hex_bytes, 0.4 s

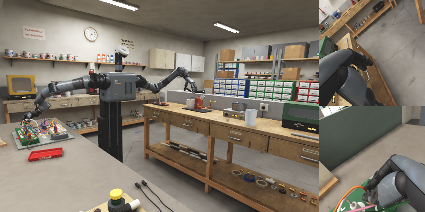R -1121 423 1469, -3 65 -76, -97 17 19, 0, tips 19 34 125, 24 51 125, 6 44 67, -13 41 59. L 304 149 1835, -1 100 0, -68 0 74, 96, tips 17 13 122, 29 -106 123, 6 -107 125, -18 -107 121. Base. Camera 503, 0 17 99, 100 -2 0

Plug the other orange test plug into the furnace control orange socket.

8B782A75F8028237F9FFF80980E7FE7FC7ED7FF80080E7D07FF80D7EE802802804800800800000800800800800800800800800800800800800800800800
